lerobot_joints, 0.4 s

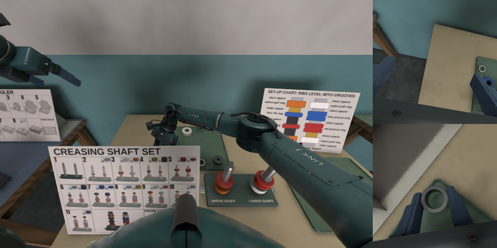R joints 76 -5 -94 48 -63 78 -92, 440 128 893, -44 38 -82, 65 76 0, 35. L joints 128 77 -104 105 -93 77 28, 502 409 1197, 62 0 -79, 0 -100 0, 110. Torso joints 426. Base. Head 0 41. Camera 113 0 1362, 75 0 -66, 0 -100 0
{"right_j1.pos": 75.9, "right_j2.pos": -5.4, "right_j3.pos": -94.0, "right_j4.pos": 48.3, "right_j5.pos": -62.7, "right_j6.pos": 77.5, "right_j7.pos": -92.1, "right_grip.pos": 31, "left_j1.pos": 128.5, "left_j2.pos": 77.4, "left_j3.pos": -104.0, "left_j4.pos": 104.8, "left_j5.pos": -93.4, "left_j6.pos": 77.0, "left_j7.pos": 27.5, "left_grip.pos": 100, "t1.pos": 425.9, "forward.pos": 0.0, "left.pos": 0.0, "turn_left.pos": 0.0, "pan.pos": 0.0, "tilt.pos": 41.3}

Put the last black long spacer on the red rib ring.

{"right_j1.pos": 78.6, "right_j2.pos": -4.4, "right_j3.pos": -94.6, "right_j4.pos": 50.6, "right_j5.pos": -60.3, "right_j6.pos": 78.0, "right_j7.pos": -90.6, "right_grip.pos": 22, "left_j1.pos": 128.4, "left_j2.pos": 77.5, "left_j3.pos": -104.0, "left_j4.pos": 104.9, "left_j5.pos": -93.4, "left_j6.pos": 76.9, "left_j7.pos": 27.6, "left_grip.pos": 100, "t1.pos": 426.6, "forward.pos": 0.0, "left.pos": 0.0, "turn_left.pos": 0.0, "pan.pos": 0.0, "tilt.pos": 41.3}
